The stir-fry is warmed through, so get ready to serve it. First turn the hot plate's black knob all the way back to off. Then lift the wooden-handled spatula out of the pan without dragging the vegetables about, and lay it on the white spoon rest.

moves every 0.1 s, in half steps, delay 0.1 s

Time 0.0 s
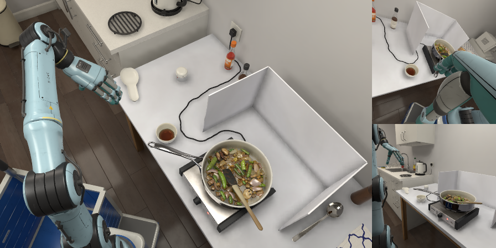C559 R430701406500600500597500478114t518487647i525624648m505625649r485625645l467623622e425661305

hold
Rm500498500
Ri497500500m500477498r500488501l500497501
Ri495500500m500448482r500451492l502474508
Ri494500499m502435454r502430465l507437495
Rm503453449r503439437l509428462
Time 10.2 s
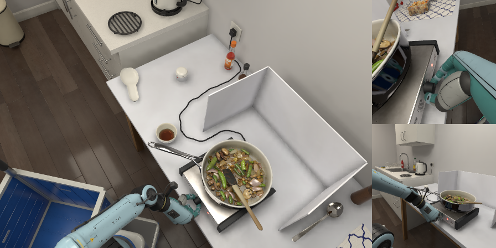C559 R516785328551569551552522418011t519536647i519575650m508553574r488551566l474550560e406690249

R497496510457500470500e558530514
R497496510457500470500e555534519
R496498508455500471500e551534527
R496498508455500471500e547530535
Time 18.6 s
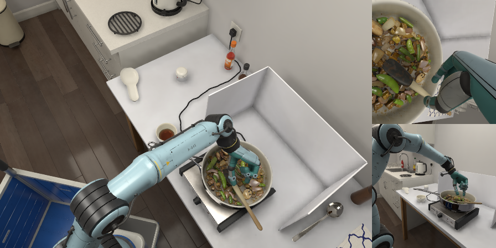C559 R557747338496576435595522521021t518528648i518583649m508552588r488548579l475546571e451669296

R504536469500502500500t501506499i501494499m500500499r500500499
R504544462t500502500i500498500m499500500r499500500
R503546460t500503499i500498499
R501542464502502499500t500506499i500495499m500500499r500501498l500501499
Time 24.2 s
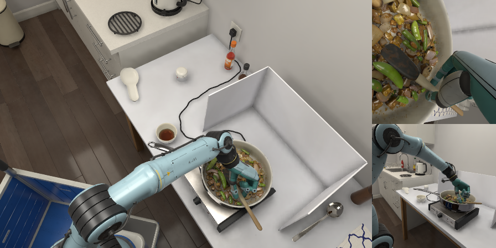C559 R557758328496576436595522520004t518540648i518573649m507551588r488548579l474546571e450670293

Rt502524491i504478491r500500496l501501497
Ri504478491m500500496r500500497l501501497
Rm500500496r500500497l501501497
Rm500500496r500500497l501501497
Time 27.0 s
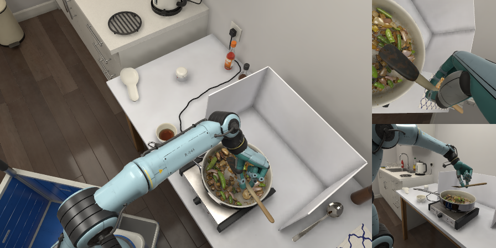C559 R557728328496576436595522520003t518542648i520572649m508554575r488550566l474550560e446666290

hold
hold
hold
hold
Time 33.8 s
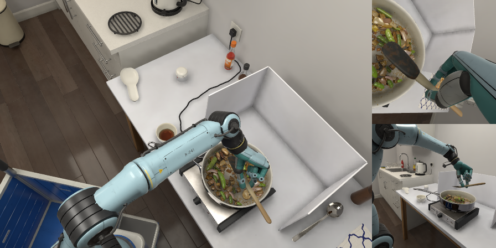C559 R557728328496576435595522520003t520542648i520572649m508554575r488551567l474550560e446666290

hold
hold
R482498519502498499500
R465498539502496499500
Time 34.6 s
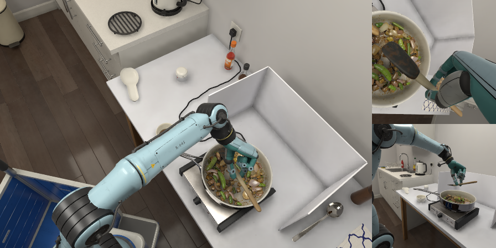C559 R548727339499578437595521524003t520542648i520572649m508554575r488551567l474550560e444666289

R402504609504490499500
R402506609506490501500
R401508611506490501500
R401510611506492501500
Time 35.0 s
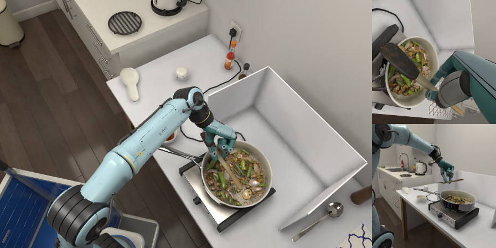C559 R532728358504579439594519530003t519542648i520572649m508554575r488551567l474550560e441666292

R402512612504492499500
R403514611503492500500
R403514611503492500500
R403516611504494499500
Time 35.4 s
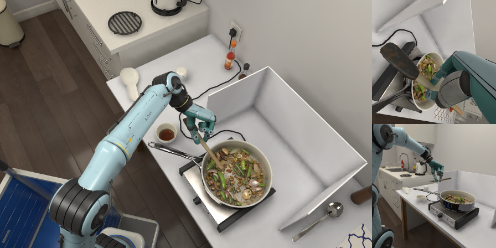C559 R517730376507580441592517535003t519542648i520572649m508554575r488551567l474550560e441666298

R403520611504494499500
R403522611
R402524609504496499500
R403526611
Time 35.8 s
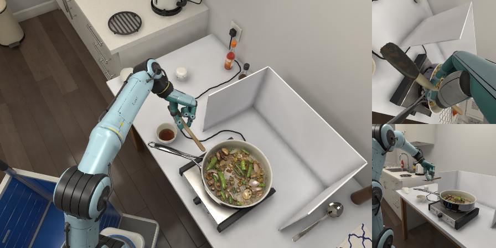C559 R503733391510581442591516537003t519542648i520572649m508554575r488551567l474550560e440668305

R402528609503498498500
R405530610505498496500
R404530608
R407532609506500498500
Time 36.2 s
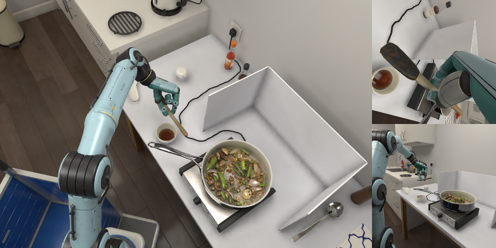C559 R488737409512582444591513539003t519542648i520572649m508554575r488551567l474550560e439671317

R405534607508502497500
R405536607508502497500
R407538606509504496500
R407540606510504497500
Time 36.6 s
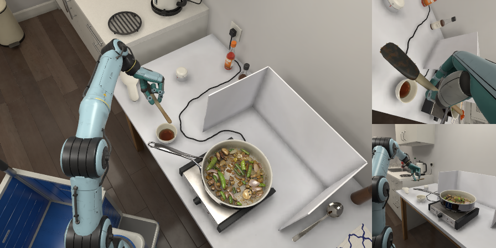C559 R474742426513584447592510539003t519542648i520572649m508554575r488551567l474550560e435677332

R407542606510504497500
R409542605510504497500
R409546605512506496500
R409546602513506498500
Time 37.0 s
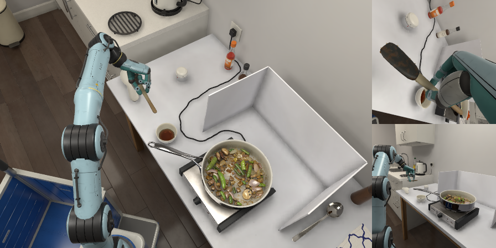C559 R459749443514586451593506537003t519542648i520572649m508554575r488551567l474550560e430685347

R409550602516508498500
R413554601516508498500
R426566594513506498500
R443578586512504499500
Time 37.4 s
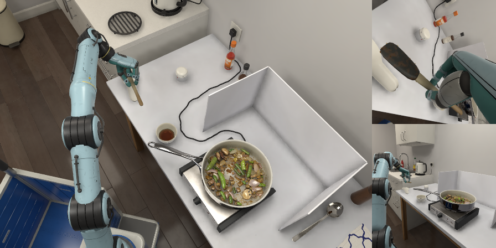C559 R445757460514589457594502534003t519542648i520572649m508554575r488551567l474550560e423696361

R463582571
R482580556
R495568539
R499552528
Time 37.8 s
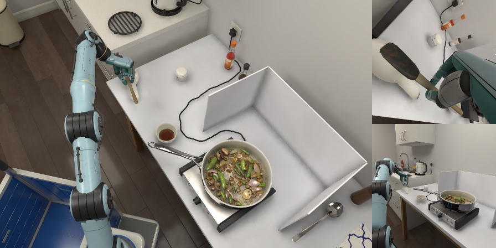C559 R439769471514591460595500532003t519542648i520572649m508554575r488551567l474550560e419708372

R501532517
hold
hold
R500502500
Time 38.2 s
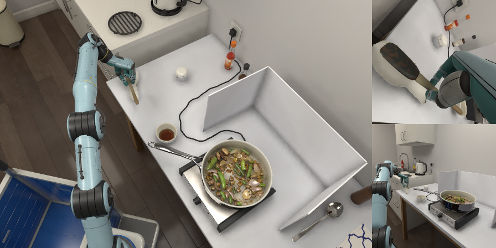C559 R439775474513591461595500532003t519542648i520572649m508554575r488551567l474550560e419713376

Rt503522492
hold
hold
hold
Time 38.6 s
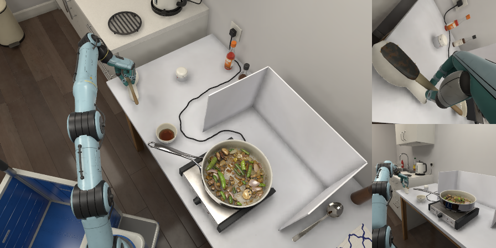C559 R439775474513591461595500532003t519542648i520572649m508554575r488551567l474550560e419713376

hold
hold
hold
hold
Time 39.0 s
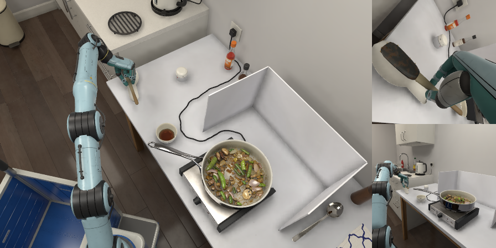C559 R439775474513591461595500532003t520542648i520572649m508554575r488551567l474550560e419713376

hold
hold
hold
hold
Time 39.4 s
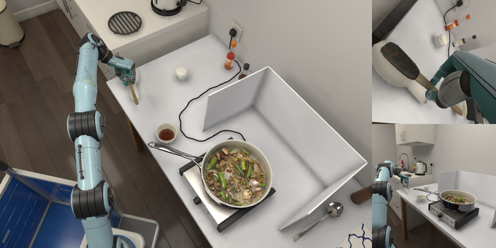C559 R439775474513591461595500532003t520542648i520572649m508554575r488551567l474550560e419713376

hold
hold
hold
hold
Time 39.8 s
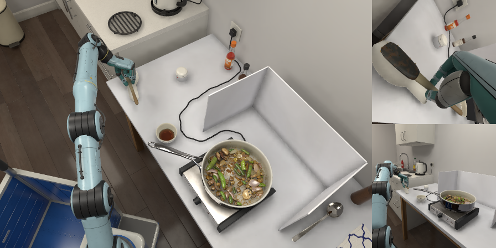C559 R439775474513591461595500532003t520542648i520572649m508554575r488551567l474550560e419713376

hold
hold
hold
hold
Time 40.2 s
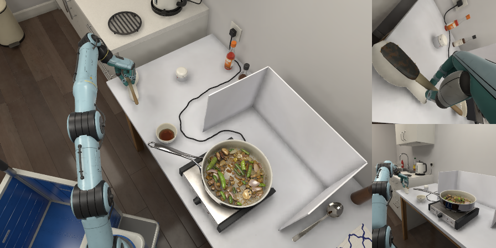C559 R439775474513591461595500532003t520542648i520572649m508554575r488551567l474550560e419713376

hold
hold
hold
hold
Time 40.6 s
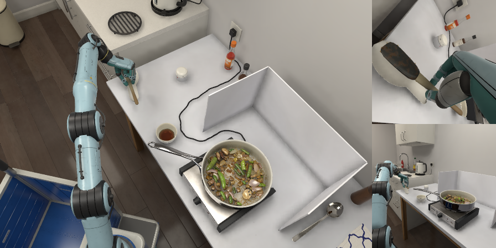C559 R439775474513591461595500532003t520542648i520572649m508554575r488551567l474550560e419713376

hold
hold
hold
hold
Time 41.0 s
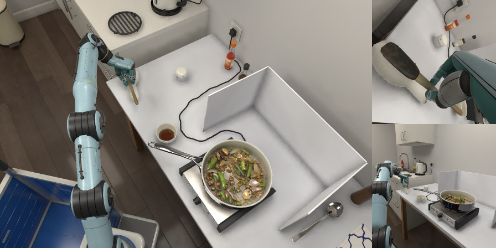C559 R439775474513591461595500532003t520542648i520572649m508554575r488551567l474550560e419713376

hold
hold
hold
hold
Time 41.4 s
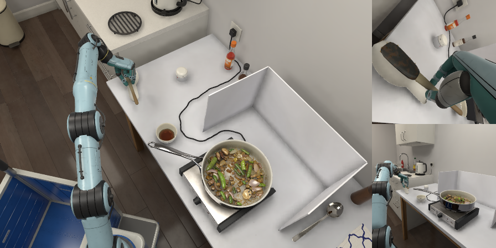C559 R439775474513591461595500532003t520542648i520572649m508554575r488551567l474550560e419713376

hold
hold
hold
hold
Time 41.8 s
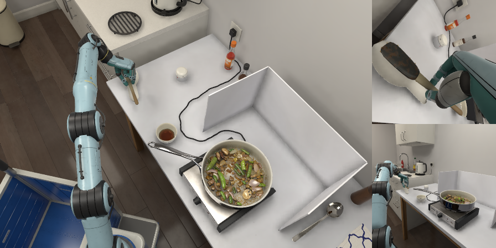C559 R439775474513591461595500532003t520542648i520572649m508554575r488551567l474550560e419713376

hold
R503510500500506500500
R507522502500512500500
R512536506500518500500
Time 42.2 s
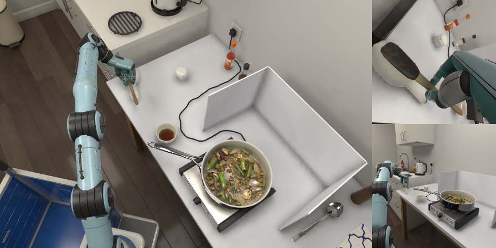C559 R439776474513591461595500531003t520542648i520572649m508554575r488551567l474550560e419713376

R515544506500520500500
R512544506500518500500
R508542501
R503532500
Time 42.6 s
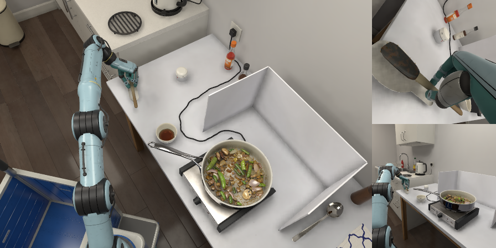C559 R441782475509591459598500521003t520542648i520572649m508554575r488551567l474550560e420719380

R501522502
R500514500
hold
hold
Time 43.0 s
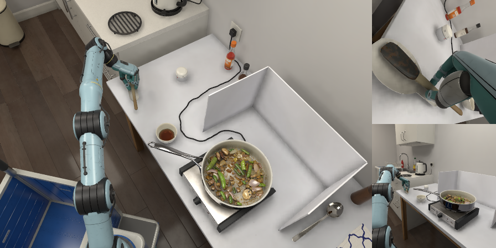C559 R442786475508591459598500520003t520542648i520572649m508554575r488551567l474550560e420721381

R500500500
hold
hold
Rt503517494i502481493
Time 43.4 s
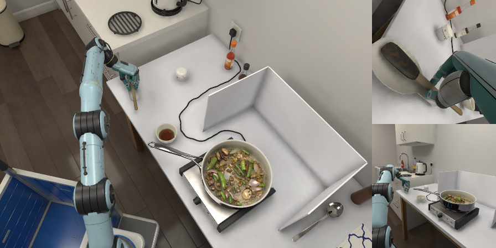C559 R442786475508591459598500520003t520542648i520572649m508554575r488551567l474550560e420721381

Rt501507498i500493498
Rt500499500i500501500
hold
hold
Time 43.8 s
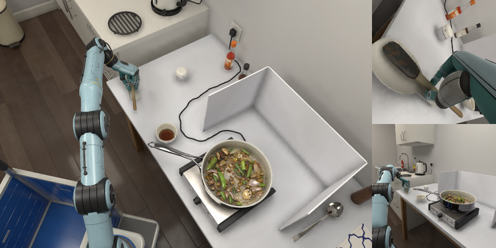C559 R442786475508591459598500520005t520541648i520574649m508554575r488551567l474550560e420721381

Rt500499500i500500499
Rt500498500i500502500
Rt499492500i499507500m500499503r500499502l500499502
Rt499488500i499511500m500498508r500500504l501496504
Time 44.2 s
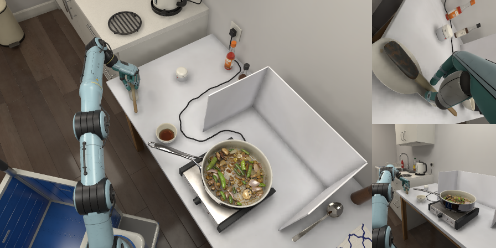C559 R442786475508591459598500520009t520538648i520576649m508553575r488551567l474550561e420721381

Rt499488500m500498509r500498504l500499505
Rt499493500i499504500m500499508r500498508l501499503
Rm500500506l500501505
Rr500499506
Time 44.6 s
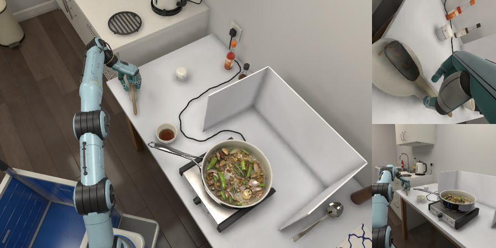C559 R442786475508591459598500520023t518527648i519585649m508551585r488549574l474548565e420721381

hold
R500498500r500500502l501500502
R500496500r500500501
R500492500m500500501
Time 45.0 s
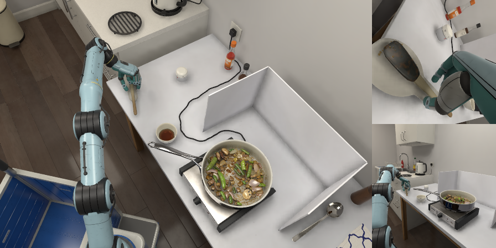C559 R442786475508591459598500520024t518526648i518585649m508551588r488548578l474548569e420721381

R500484500l500499501
R498472501
R498452501
R498434497
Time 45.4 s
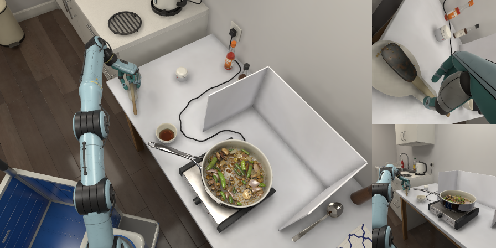C559 R442783475508591459598500520024t518526648i518585649m508551588r488548579l474547571e420721381

R497416477
R497408457
R498406438
R498408431
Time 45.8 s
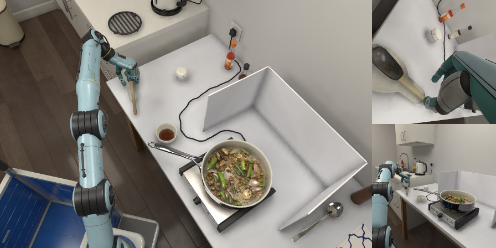C559 R441771472508591460598500520024t518526648i518585649m508551588r488548579l474547571e420715378

R496418432
R497430440
R499446453
R501460464
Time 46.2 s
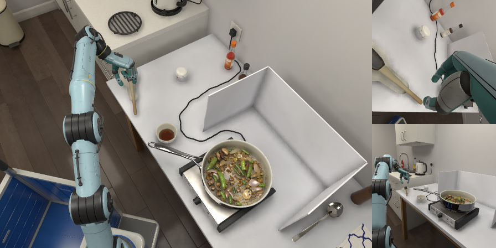C559 R441758461508591460598500520024t518526648i518585649m508551588r488548579l474547571e421702368

R500472477
hold
R499494496
hold
